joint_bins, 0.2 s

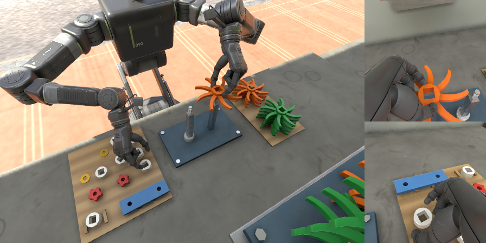R joints 91 55 -86 112 -140 70 -64, 597 -221 53, 32 38 -86, 76 -65 0, 33, tips 15 14 124, 14 80 126, 6 44 74, -10 40 66, -22 39 59. L joints 92 34 -54 104 60 -87 80, 577 73 227, 8 -49 -87, -98 -17 0, 20, tips 15 -23 124, 15 -71 125, 6 -45 63, -10 -42 56, -22 -42 51. Torso joints 176. Base. Camera 905 -223 626, -54 26 -80, 46 89 -1

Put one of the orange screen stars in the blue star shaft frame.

128 128 128 128 127 129 129 90 128 128 128 128 128 128 128 128 128 128 128 128 128 128 128 128 127 128 127 128 128 128 13 128 128 128 128 128 128 128 128 128 128 128 128 128 128 128 128 128 128 128
